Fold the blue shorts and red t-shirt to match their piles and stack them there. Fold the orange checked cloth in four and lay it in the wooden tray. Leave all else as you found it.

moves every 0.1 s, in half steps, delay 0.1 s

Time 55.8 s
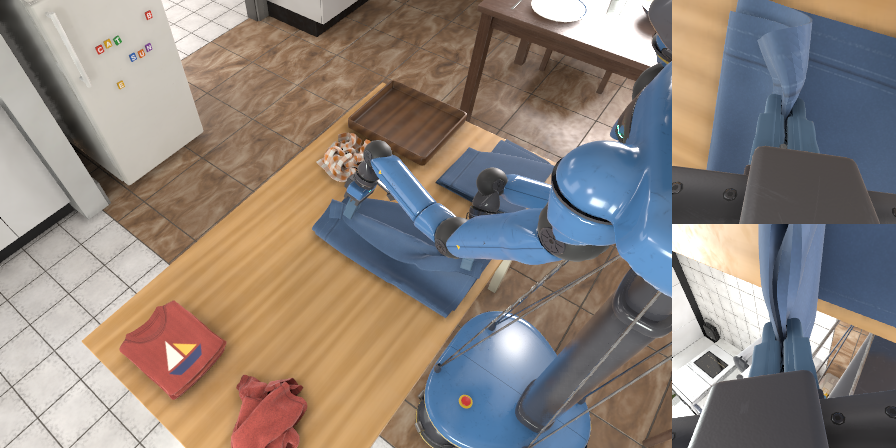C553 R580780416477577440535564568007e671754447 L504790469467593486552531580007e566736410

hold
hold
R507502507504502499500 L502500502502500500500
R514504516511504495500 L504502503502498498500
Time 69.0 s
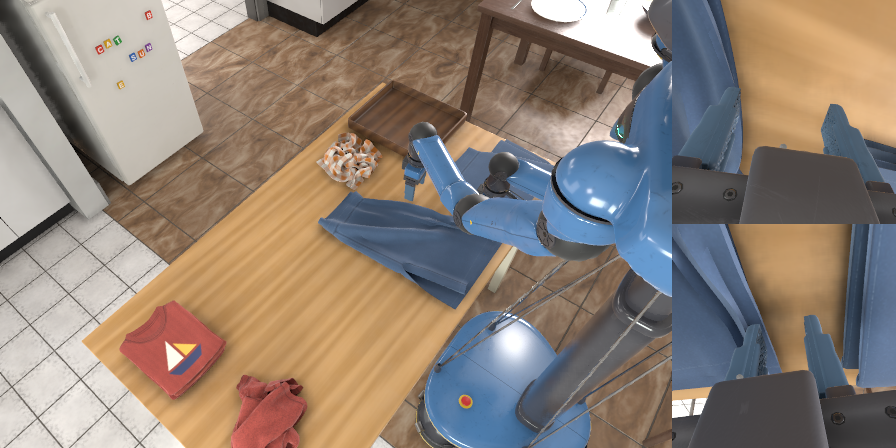C553 R606796470500600500557500583034e679753442 L556796500500600500550500586070e578731423

hold
hold
hold
hold
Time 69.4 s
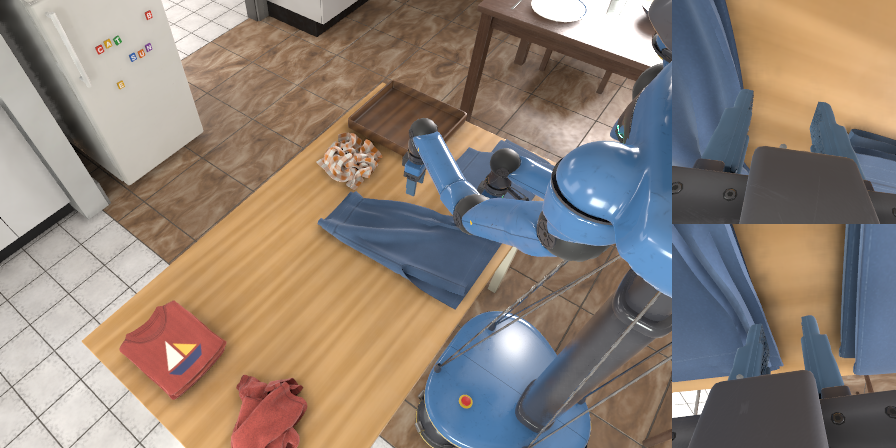C553 R606795469501600500557499582030e679753442 L556794499500600500551500586050e578731423

B500501500
B500509500
B500523501
L497498495 B500536501
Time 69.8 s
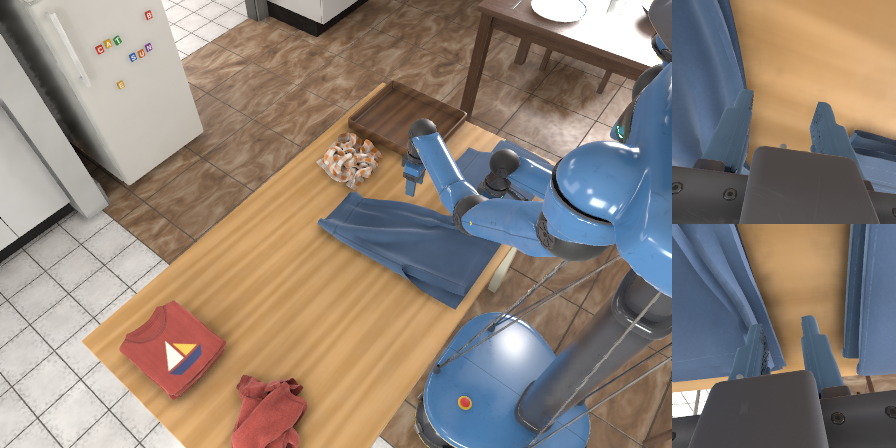C553 R605795468500600500557500582030e678753441 L555795498500600499551501586050e577731422

B500543501
B500544502
B500538502
B500525501
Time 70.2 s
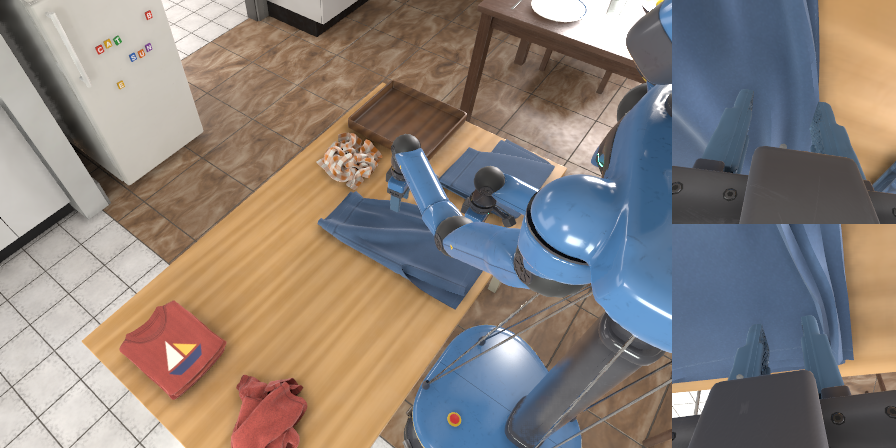C553 R591794452501600501556499583030e667753427 L541794481501600500550500586050e566731408

R509502509
hold
hold
hold
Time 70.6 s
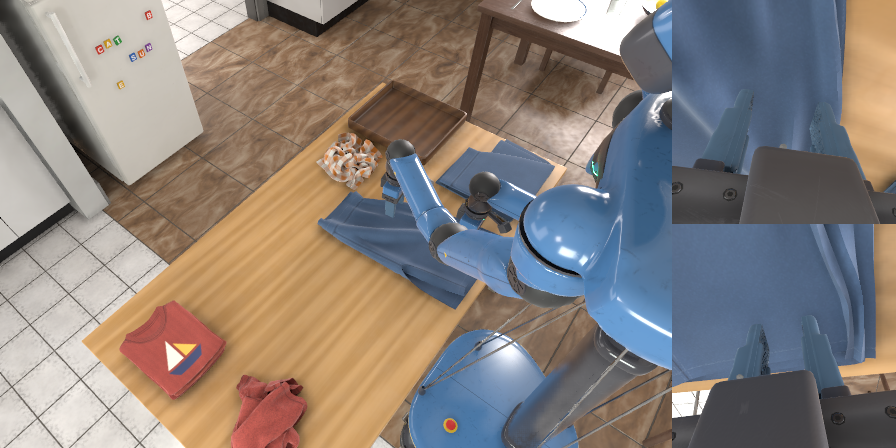C553 R590795450500600500556500583030e662753422 L539794479500600500550500586050e562731402

hold
hold
hold
hold
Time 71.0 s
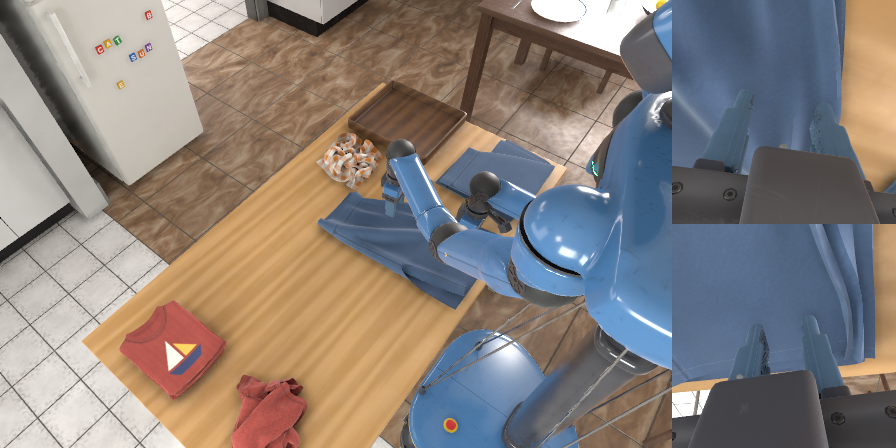C553 R589794449501600501556499583030e663753422 L539794478500600500550500586050e562731403

hold
hold
R495500491500502500497 L485500492500504500493
R486498482500504500492 L466498481500506500481
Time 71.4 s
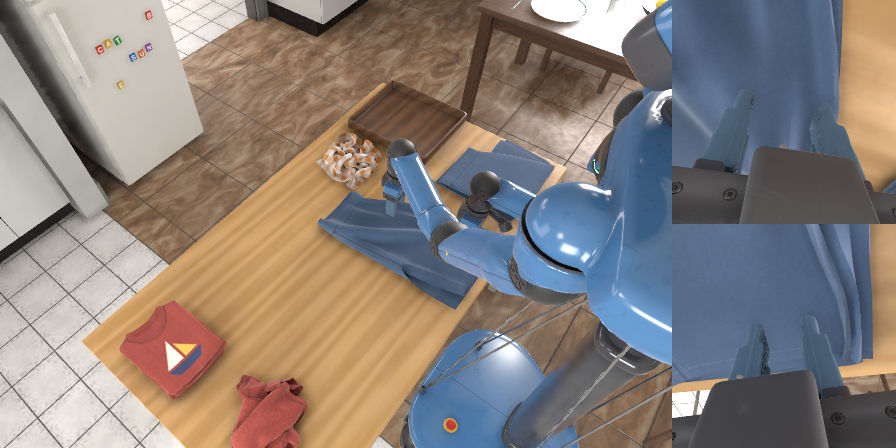C553 R590795450500600500557500582030e663753422 L539794479500600500551500586050e562731403

R482498473500504500500 L451498473500510500500
R480500471500506500488 L444498470500512500479
R480500471500506500500 L444500470500512500500
R482500473500506502497 L447500472500510500494
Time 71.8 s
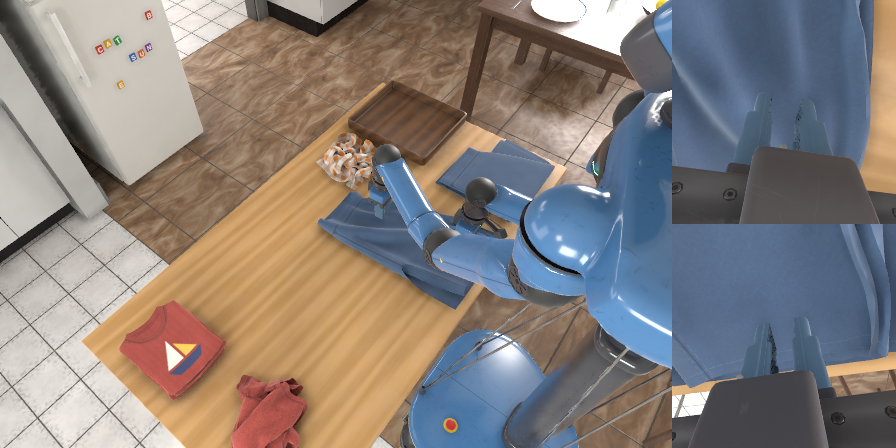C553 R585795444501600501560499580018e661753424 L527794473500600500557500582022e558732399

R481500475 L451500475500508502500
R483500475498504500500 L457500476500506502500
R485500478 L463500478500504500500
R485502480 L464502481500504500500
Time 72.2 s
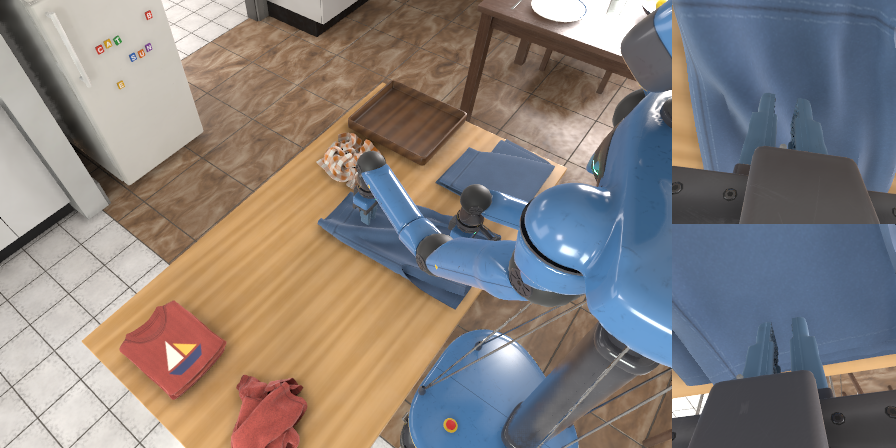C553 R582795438500600500563500578015e659753426 L517794467500600500562500578016e554733396

R486520482 L468520483
R490536486 L474538486500500500497
R491538491 L483540492500500500497
R495530493 L488532496500500500497
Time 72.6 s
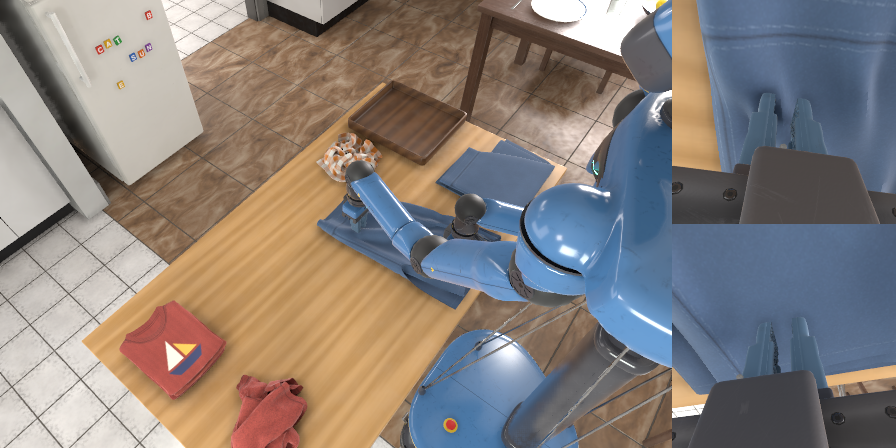C553 R579800435501600500563500578015e657754427 L511800464500600500563500578016e550733395

R499518496 L494518497
hold
R500498500500500500497
R500498500
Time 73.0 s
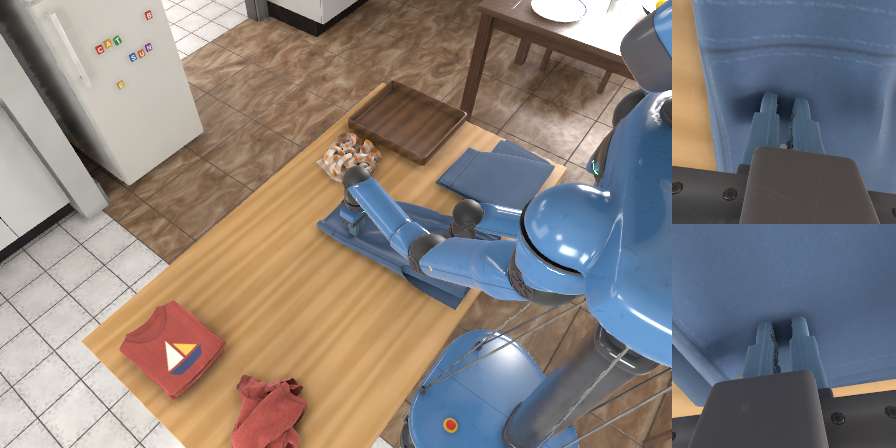C553 R578804434500600500563500578015e657754427 L509803464500600500563500578013e549732395

hold
R500500500500500500509
hold
hold
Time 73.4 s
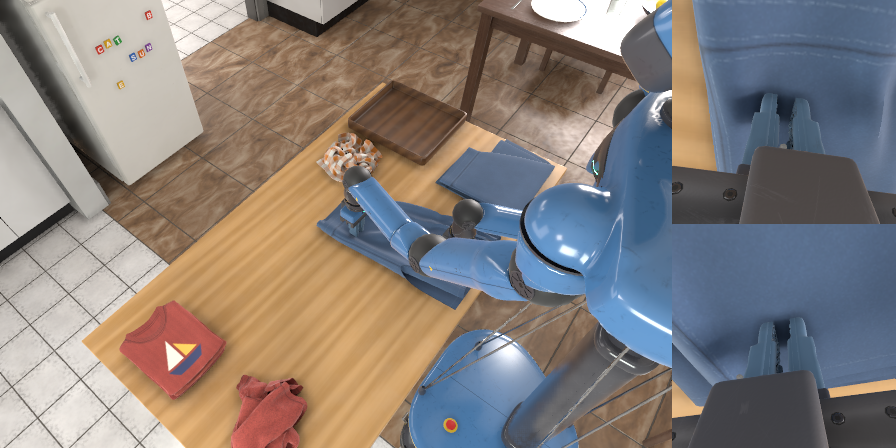C553 R578804434500600500563500578012e657754427 L510803464500600500563500578013e549732395

hold
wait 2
R495500493 L496500497
R490500486 L493500493
R488498484 L489500490
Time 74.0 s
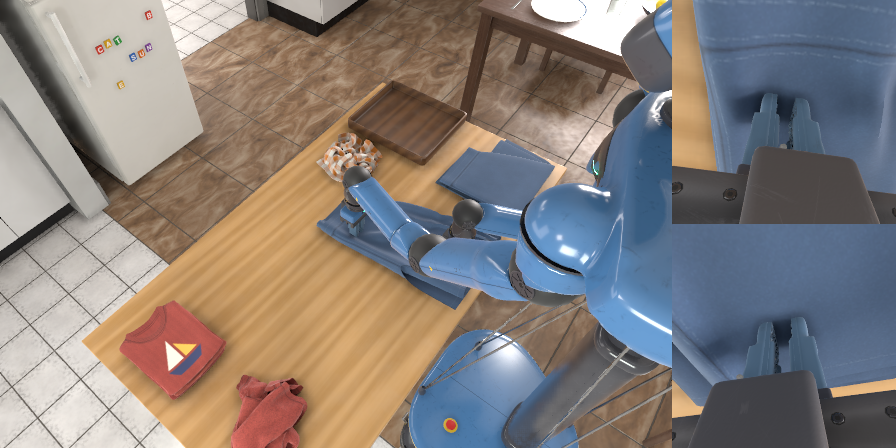C553 R578804433500600500563500578014e657754427 L509803463500600500563500578013e549732395

R488498482 L489500490
R488500482 L491500491
R490500484 L491500491
R490500484 L491500491
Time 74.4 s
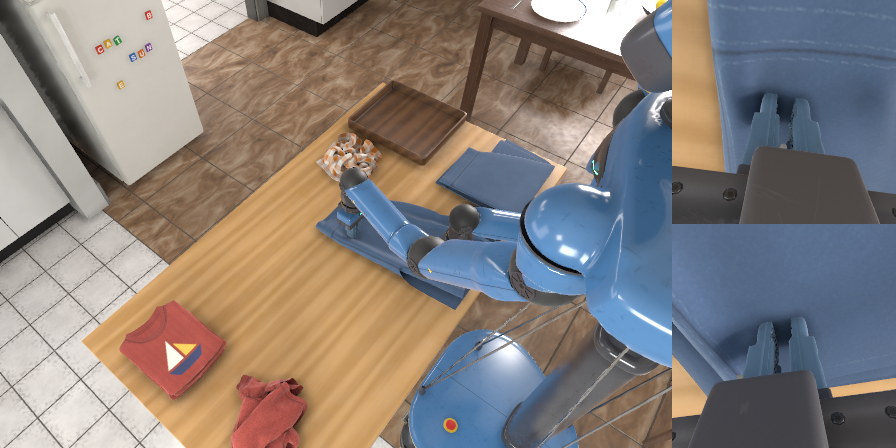C553 R575803430501600500563500578014e654754428 L507803461500600500563500578013e548733394

R488500484 L491500491
R488498484 L489500490
R488498484 L489500490
R488500484 L489500490
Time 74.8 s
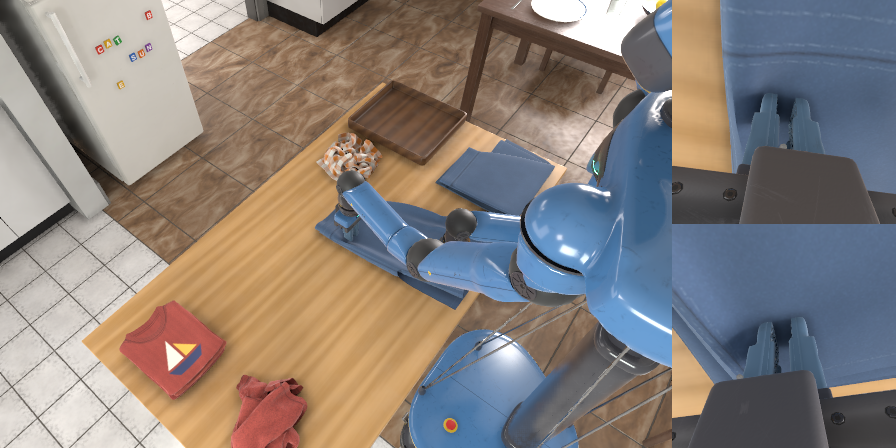C553 R572803426500600500563500578014e652754428 L505804459500600500563500577013e548733393

R488500484 L491500491
R490500484 L491498491
R490500484 L491500491
R488500484 L491500491
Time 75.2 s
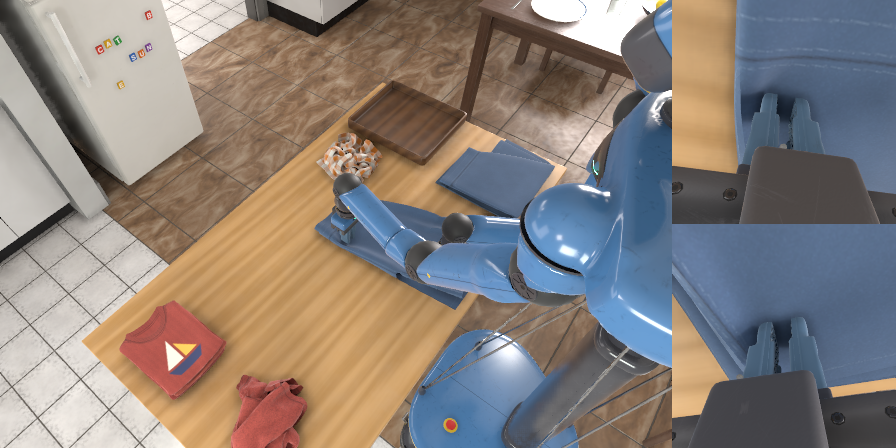C553 R570803423501600500563500578014e649754428 L503804457500600500563500578013e547734392

R488498484 L489500490
R488498484 L489500490
R490500484 L491500493
R493500491 L495500495
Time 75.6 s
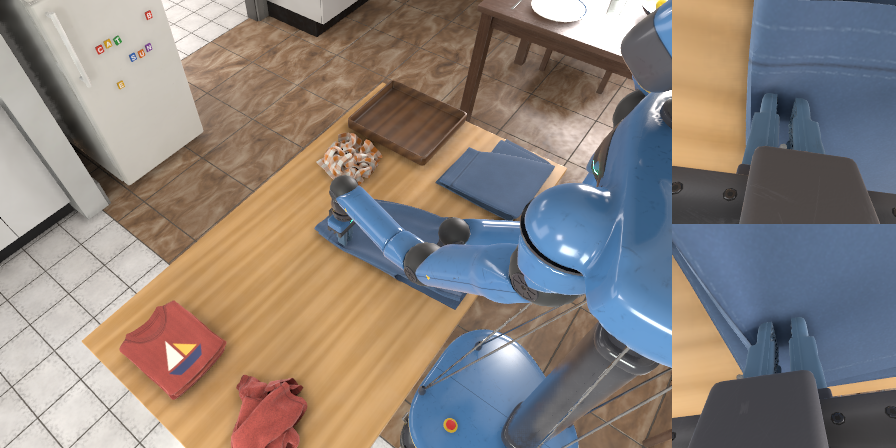C553 R567803419500600500563500578014e646754428 L500804455500600500563500578013e546734391

hold
hold
hold
R502482500500496502505 L500482498500504502506
R501464504502490502513 L500464498500508502514
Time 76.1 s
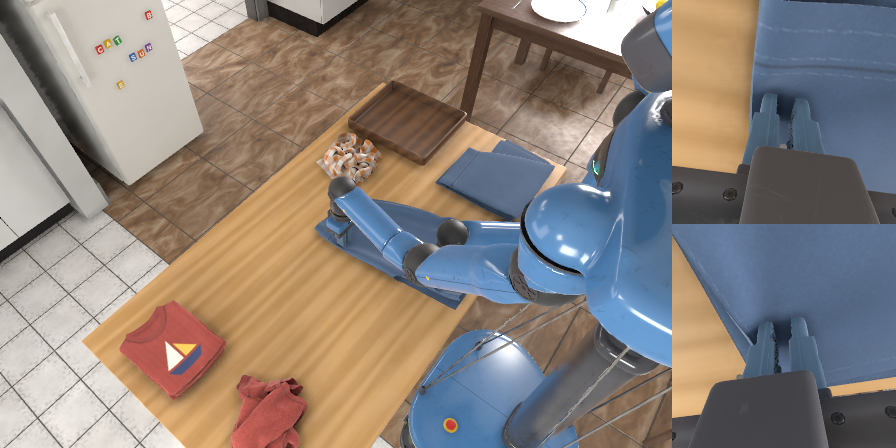C553 R566803418501600500563500578014e645754428 L500804455500600500563500578013e546734391

R505460511502484500500 L502460498500516500500
R509466520500478500522 L504464499500522500523
R511472534500474500500 L507470495500526500500
R514476546500470500508 L511474493500530500512
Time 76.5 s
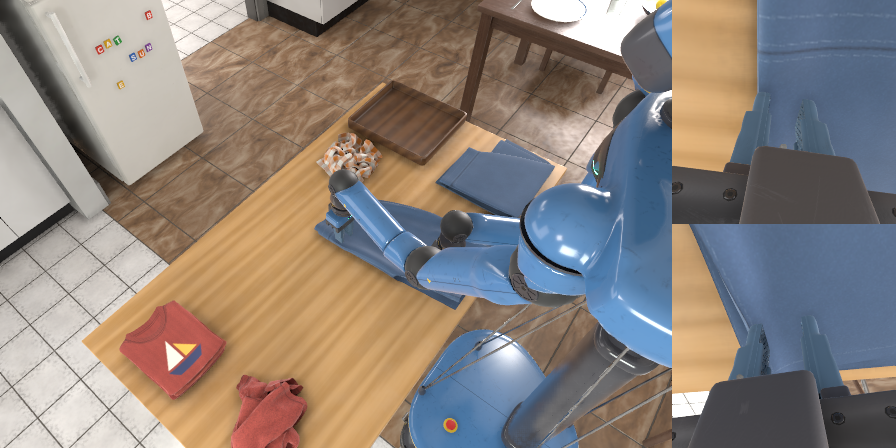C553 R568795421499600500553500585036e646754428 L500796454499600500572500570032e547735389

R516478555500468500500 L515478492500532500500
R520482559500468500507 L520482489500532500507
R517484563500468500500 L520484487500532500500
R515488565502466498507 L520486487500534500507
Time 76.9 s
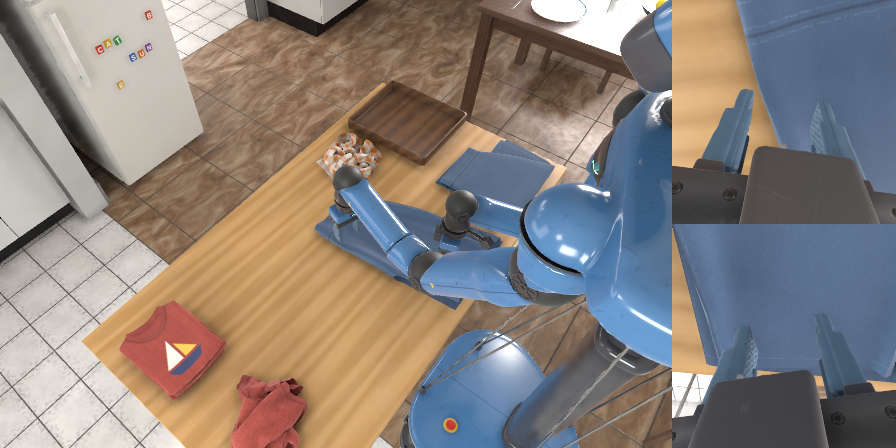C553 R571791433499600499531501595051e648754428 L503791452499600501586500550051e549738387

R514492561502466498500 L520490487500534500500
R510494556502466500506 L522494485498532500506
R505496549502468500500 L522496485498532500500
R500498540500468500505 L522500485500532500506
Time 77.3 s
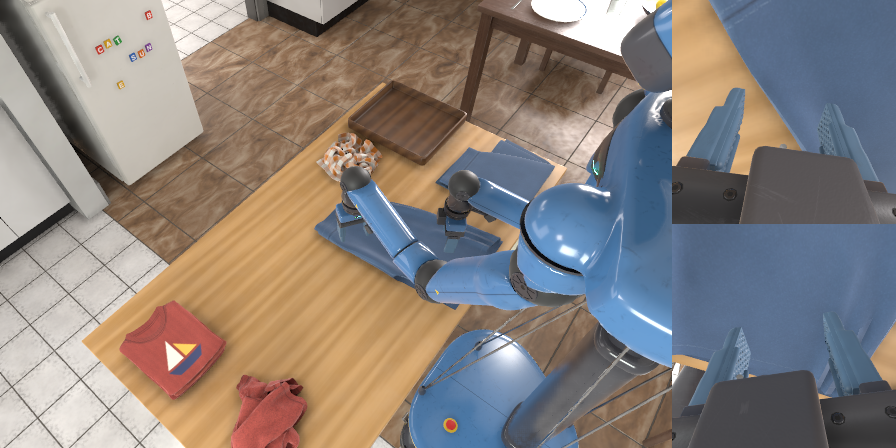C553 R574788446499600499505501600064e648754428 L508788449499600500596501526064e553741383

R499500536500468500500 L524500485500532500500
R499500536502470500506 L527500484500532500505
R499500534502470498500 L527500484500530500500
R497500534500468498505 L529502482500530498505
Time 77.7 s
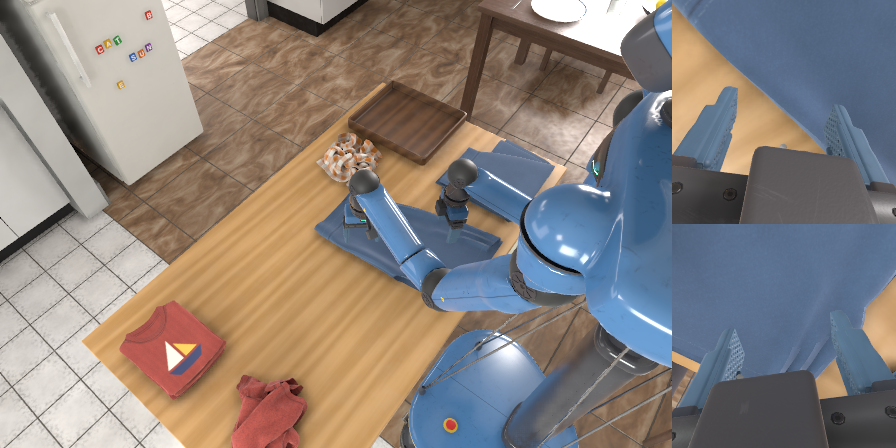C553 R574788455499600499481501598075e646754429 L514788446499600501600501501075e557744379

R495500534500468500500 L531500480500532498500
R495502532500470500505 L531502478498532500505
R496502530502470500500 L533502479498530500500
R494502529502468500504 L535502479500530500504
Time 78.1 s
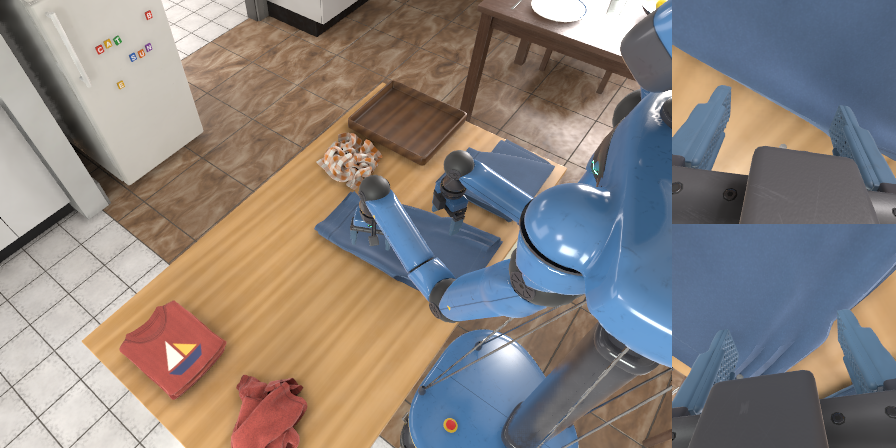C553 R573789462500600499457501590085e642754430 L520789441500600501597500477085e561747374

R492502527500468500500 L536504477500530500500
R490504525500470500503 L536506475500532500504
R488506525500470500500 L538506475500532500500
R487506522500470500500 L538506475500530500500
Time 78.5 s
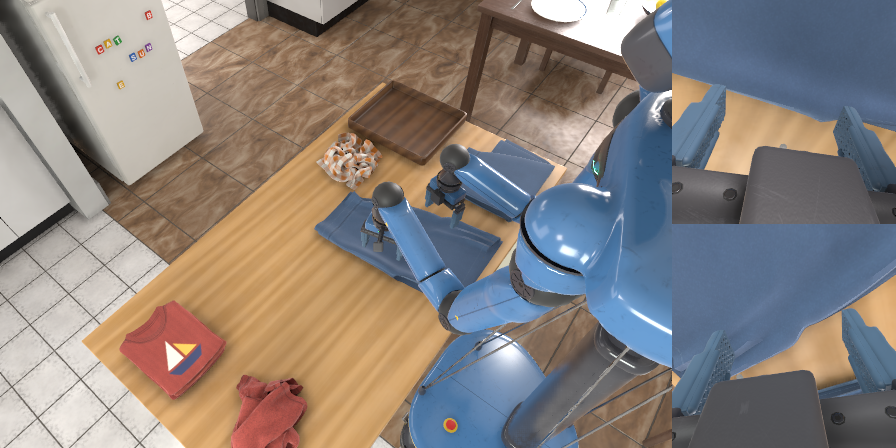C553 R572790469500600499437501577092e639754432 L528789436500600501589501454093e566750368

R488504516500476500500 L533506480500524500500
R491502509502482502500 L524504485500516500500
R495502503 L511502492500508500500
R500500502500498500500
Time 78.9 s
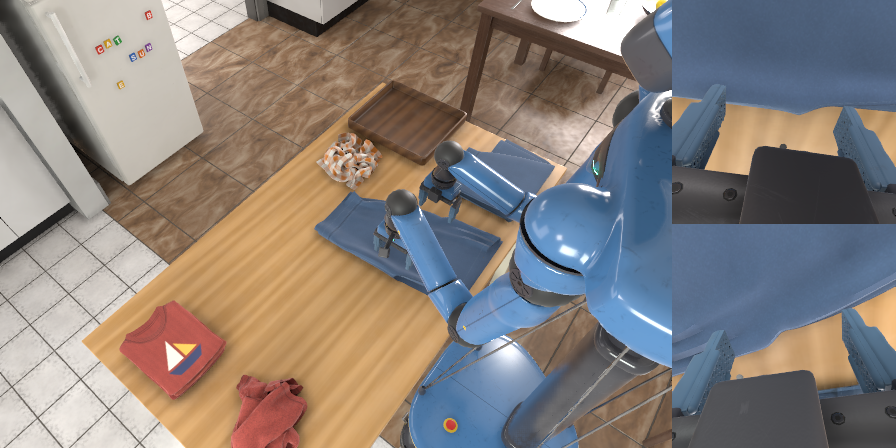C553 R569791472500600499423500564092e636753434 L535791432499600501579501438093e570752362

hold
R500500500
hold
hold
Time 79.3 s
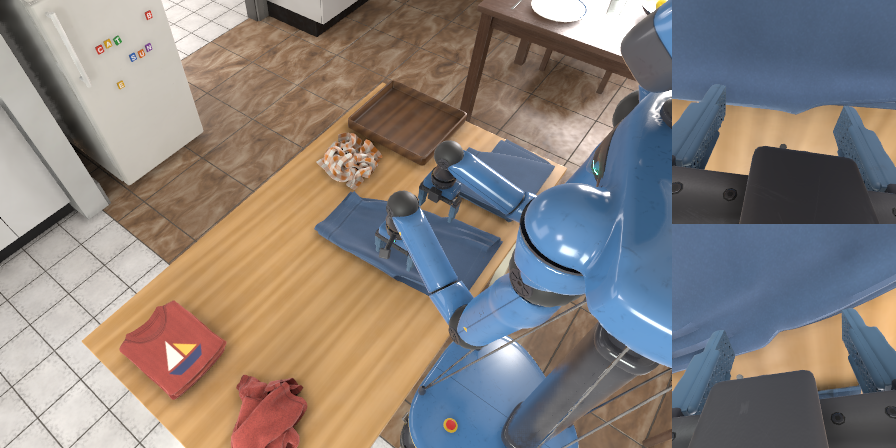C553 R569791473500600499422500563092e636753435 L536791431500600501578501438093e570752362

R500498498
hold
R500500498
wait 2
R498506498 L502506500
R498514498 L504514503
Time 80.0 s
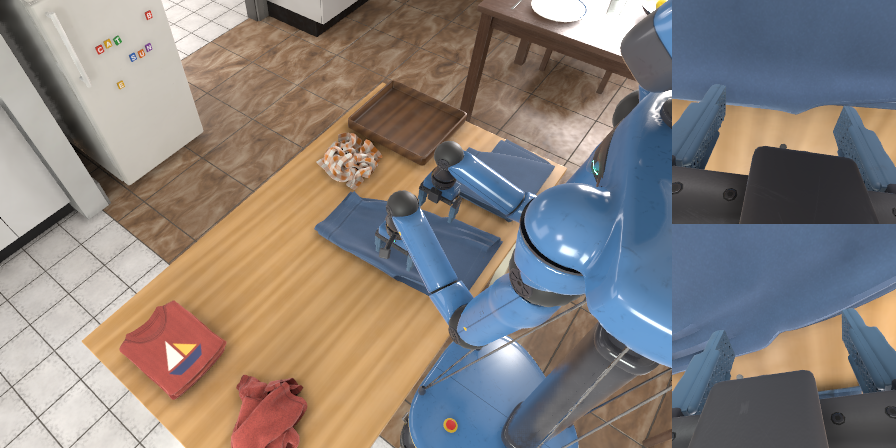C553 R569791472500600499422500563092e636753434 L536791431500600501578501438093e570752362

R498524498 L504524503498502498500
R497530495 L503530505
R495530495502500500500 L503530505
R497530495 L503530505
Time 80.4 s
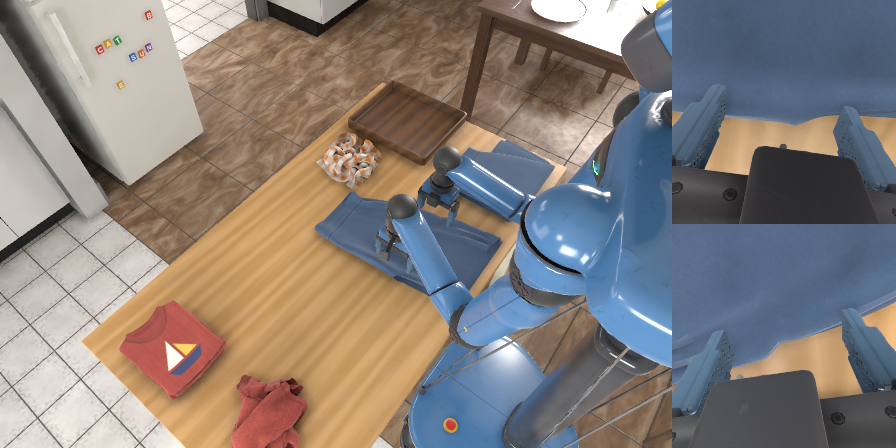C553 R568796472500600499422500563092e637753434 L536796432501600500578499437093e570752362

R497524495 L504526503
R496518497 L502516502
L500508502
hold
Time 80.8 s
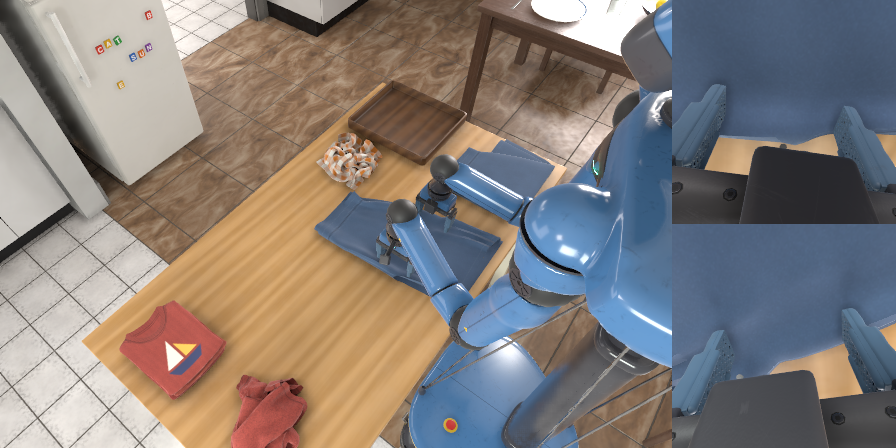C553 R567801471500600500422500563092e637754433 L537801433501600500578499437093e571752361

hold
hold
R502502500
R500504500 L502502498
R500506500 L502504500
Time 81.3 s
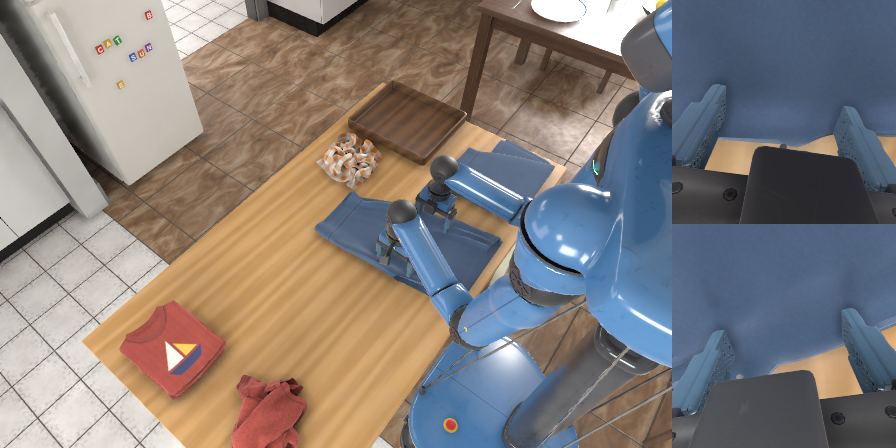C553 R567802471500600500422500563092e637754433 L537802433501600500578500437093e571752361

R500508500 L500504500
R500508498500500500497 L500502500498500500496
R500506498 L500502500
R500506500 L500502500
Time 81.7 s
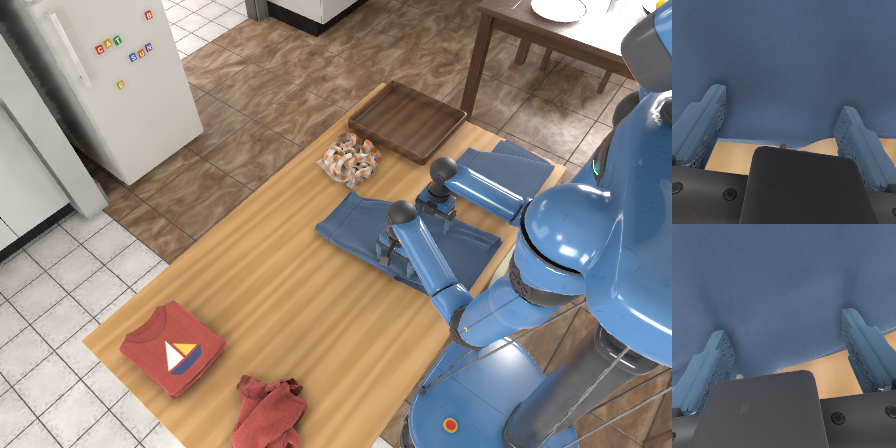C553 R567804471500600500422500563092e638754433 L537803433501600499578499437093e571752362

R500508500 L500502500
R500508500 L500504500
R500508500
R500508500500500500494 L500502500502500500495
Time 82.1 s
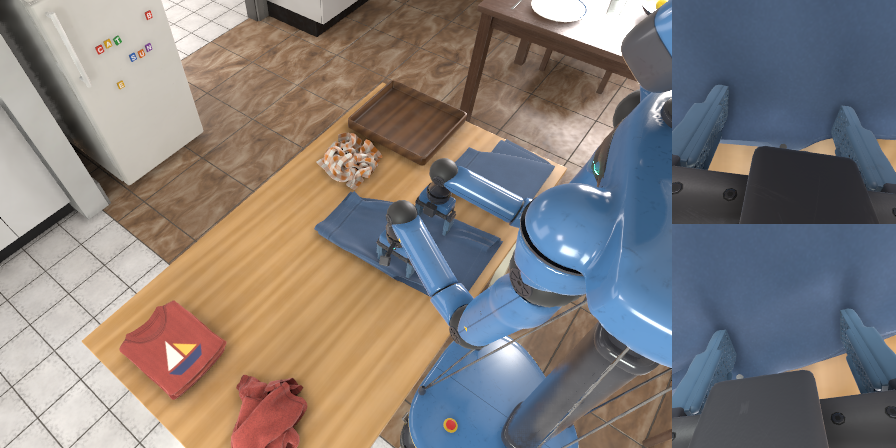C553 R567805471500600500422500563089e638754433 L537803433501600499578499437089e571752362

L498504500
R502508500 L498504502
L500504502
R502508500500500500495 L500504502498500500495
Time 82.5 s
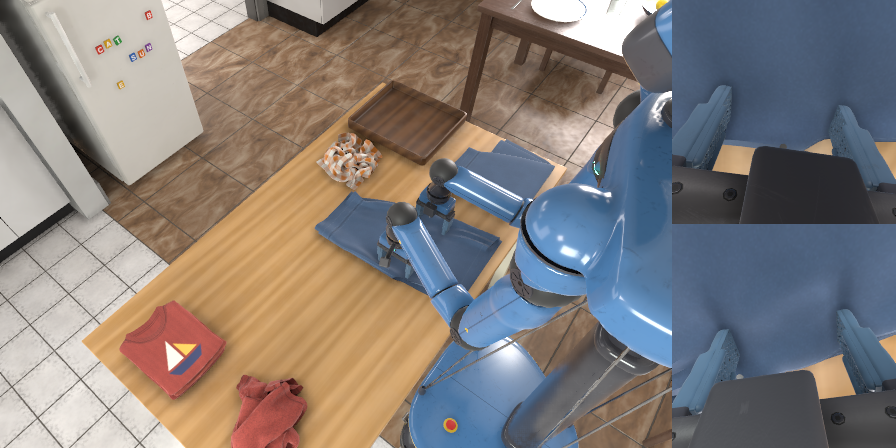C553 R567805471500600500422500563084e637754433 L537804433501600500578500437084e571752361

L500504500
L500504500500500500500
hold
R500508500500500498494 L500504500500500500495
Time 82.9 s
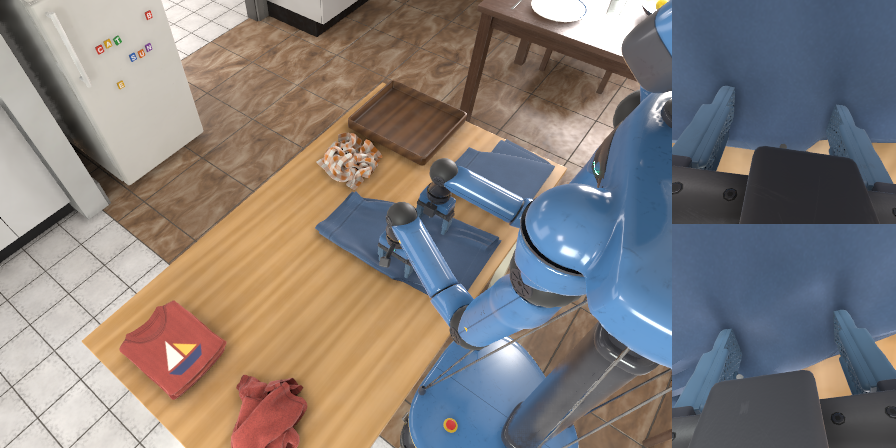C553 R567805471500600500422500563079e638754433 L537804433500600500578499437079e571752361

hold
R500508500500500500500 L500506500
hold
R502508500500500500495 L500506500500500500495
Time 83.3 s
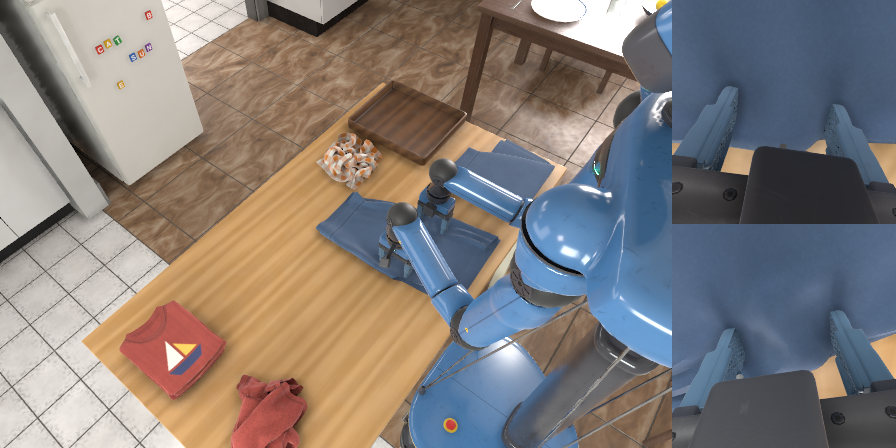C553 R567805471500600500422500563074e637754433 L537805433500600500578500437074e571752361

hold
hold
hold
R500510500500500500494 L500506500498500500494
hold
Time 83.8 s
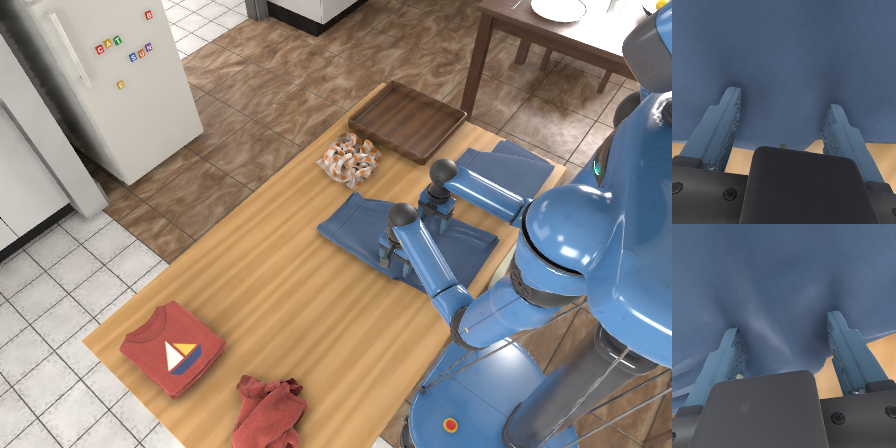C553 R567805471500600500422500563069e637754433 L537805433500600500578500437069e571752361

hold
R500508502
R500508502500500500495 L500506500500500498495
hold
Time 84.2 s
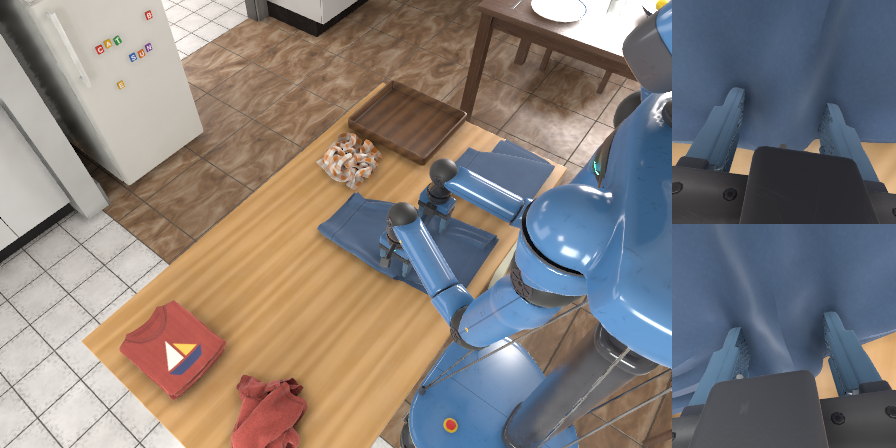C553 R567805471500600500422500563059e637754433 L537805433500600500578500437059e571752361

R502508500
hold
R500508500500500498495 L500506500498500500494
hold
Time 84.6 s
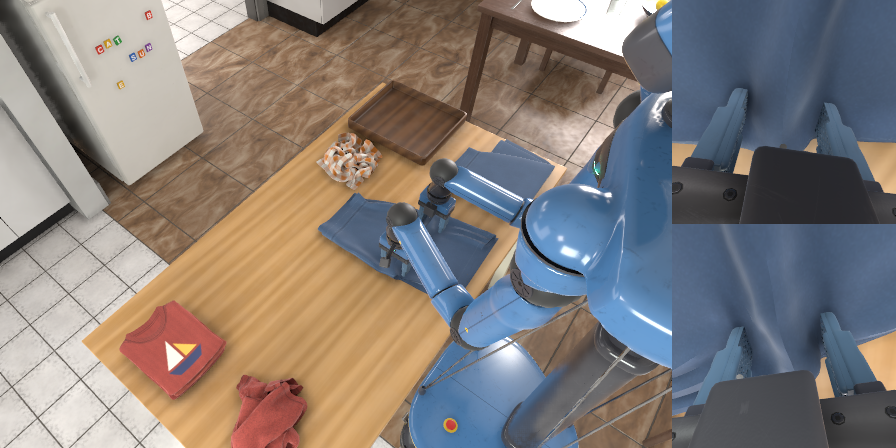C553 R567805471500600500422500563055e638754433 L537805433500600500578500437054e571752361

R500510500500500500500
hold
R502508500500500500494 L500506500500500500495
hold
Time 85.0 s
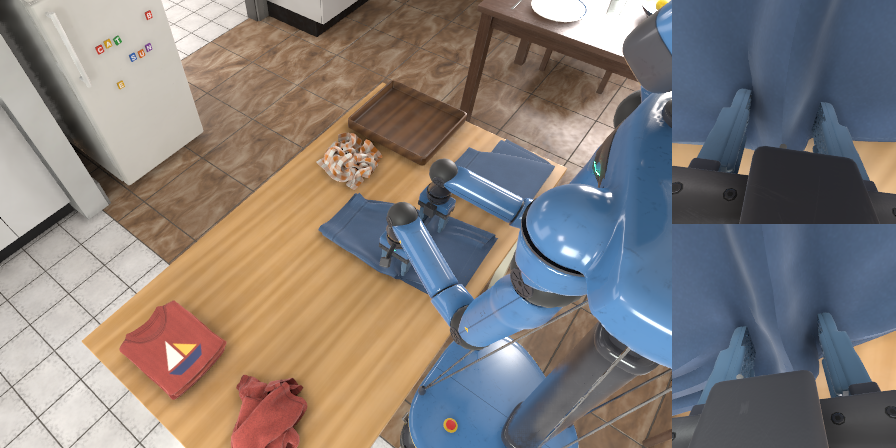C553 R567805471500600501422500563049e637754433 L537805433500600500578500437049e571752362

L498508500
hold
R500508502500500500495 L500506500500500500495
hold
hold
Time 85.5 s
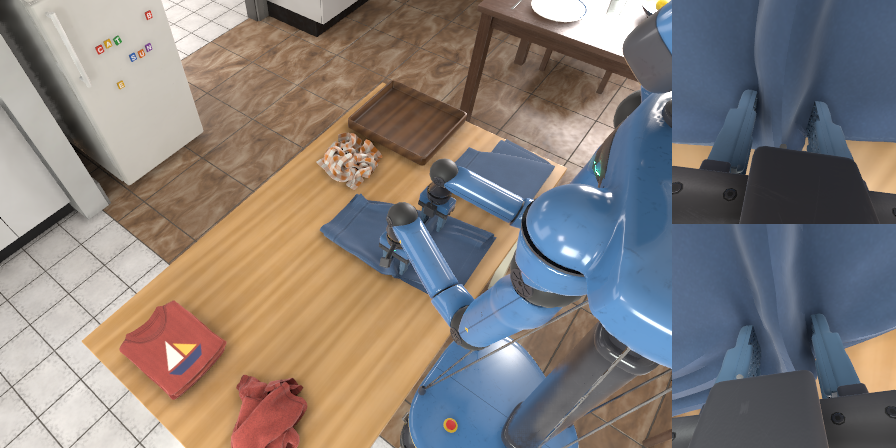C553 R567805471500600500422499563045e637754433 L537805433500600500578500437044e571752361

hold
R500510500500500500494 L500508500498500498494
R500508500
hold
L498506500500500500500
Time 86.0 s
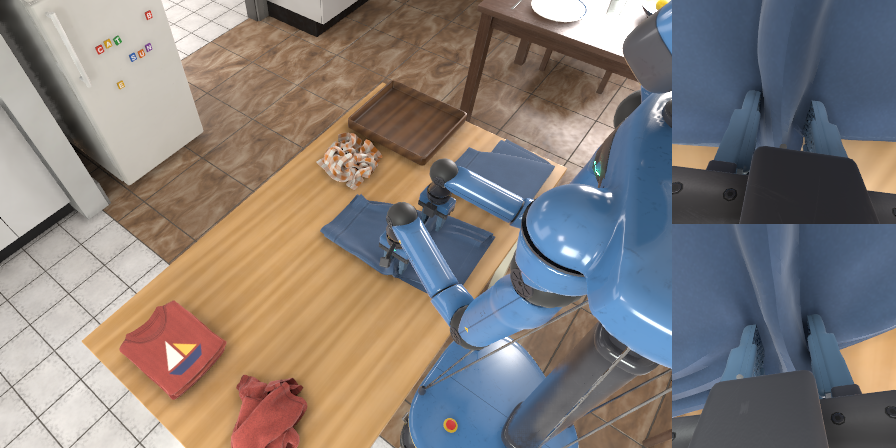C553 R567805471500600500422499563039e637754433 L537805433501600500578499437039e571752362

R502508500500500498495 L498508498500500500495
hold
hold
L500506500
R500510502500500500494 L500508500498500500495
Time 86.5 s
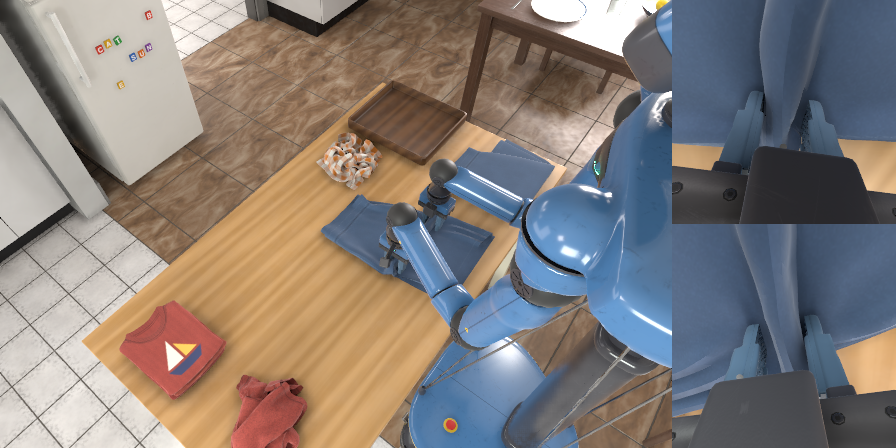C553 R567805471500600501422500563035e637754433 L537805433500600500578500437034e571752361

hold
R502508500
hold
R500508502498500500495 L498506498500500500494
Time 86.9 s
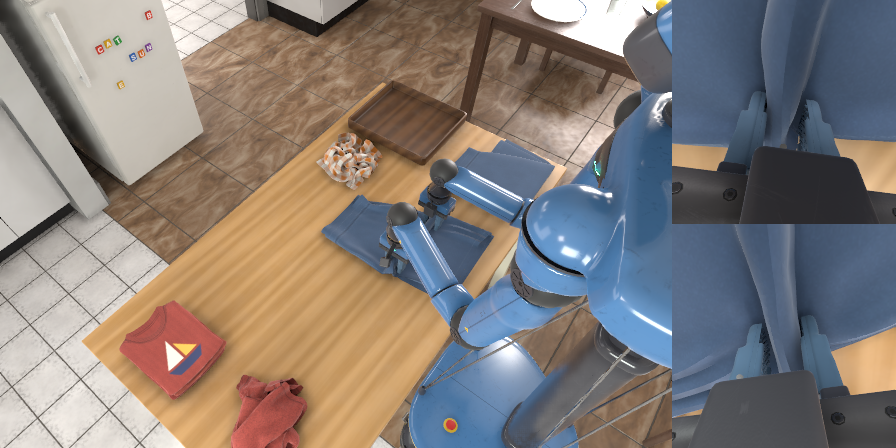C553 R567804471500600501422499563029e637754433 L537805433500600500578500437030e571752362

hold
hold
R502510500 L500508498
R502508500500500498494 L500508500498500500494
hold
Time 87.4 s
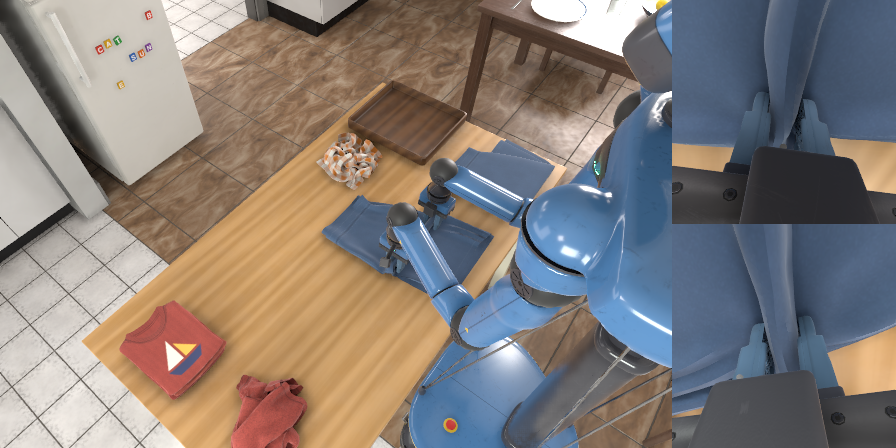C553 R567805471499600500422500563025e637754433 L537805433500600500578500437025e571752361

R500510500
R500510500500500500500
R502510500500500500494 L498508498500500500494
R502508500
